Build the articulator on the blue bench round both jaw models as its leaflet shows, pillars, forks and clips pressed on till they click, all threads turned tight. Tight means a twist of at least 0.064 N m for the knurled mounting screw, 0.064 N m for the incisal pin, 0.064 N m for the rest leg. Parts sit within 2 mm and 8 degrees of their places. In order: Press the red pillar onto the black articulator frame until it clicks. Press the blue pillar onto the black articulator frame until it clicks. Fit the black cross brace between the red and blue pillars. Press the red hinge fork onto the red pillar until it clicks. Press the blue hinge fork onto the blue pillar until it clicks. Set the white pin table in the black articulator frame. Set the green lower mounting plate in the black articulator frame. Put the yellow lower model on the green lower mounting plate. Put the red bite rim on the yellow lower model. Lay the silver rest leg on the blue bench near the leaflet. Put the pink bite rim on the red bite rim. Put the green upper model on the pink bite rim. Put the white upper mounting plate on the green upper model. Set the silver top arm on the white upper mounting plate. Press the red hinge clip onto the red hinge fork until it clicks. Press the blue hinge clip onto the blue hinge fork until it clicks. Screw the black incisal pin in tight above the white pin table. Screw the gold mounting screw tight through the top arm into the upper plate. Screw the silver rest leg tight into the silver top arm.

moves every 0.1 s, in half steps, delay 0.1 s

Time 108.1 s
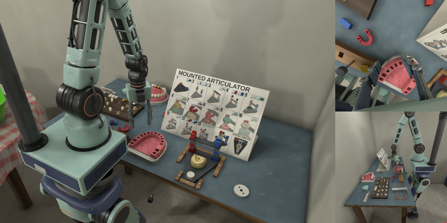C534 R472662471501600498596500530062e453513438

R424528559501468502500
R425530553501468502500
R439526542504474502500
R454518529502480503500
R476508514501490502500
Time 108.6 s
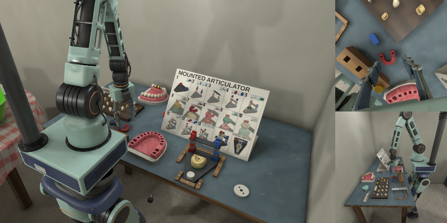C534 R451671486500600500582500558062e448519453

hold
R500500500
hold
R500504500
R498516497
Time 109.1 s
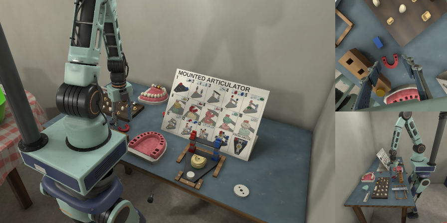C534 R449671488500600500580500560062e447520455

R498530494500502500500
R499538496
R501536497
R499520498
R500506500
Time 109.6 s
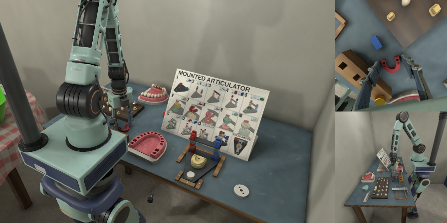C534 R449679487499600500581501559062e448524462

hold
R500500500500500500484
hold
hold
hold
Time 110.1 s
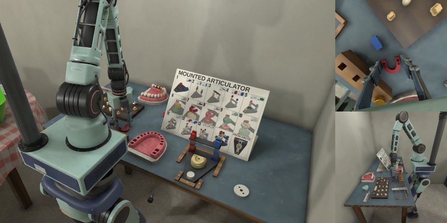C534 R448680487500600500581500559050e448525463

hold
hold
R502478499
R507456495500504500500
R524446481499510498500
R544446468499518498500
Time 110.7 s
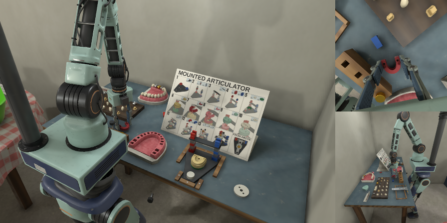C534 R449675486500600500581500558050e448522458

R561450454497526499500
R573458443497530499500
R577468438496532498500
R578476437496534498500
R580484436497534499500
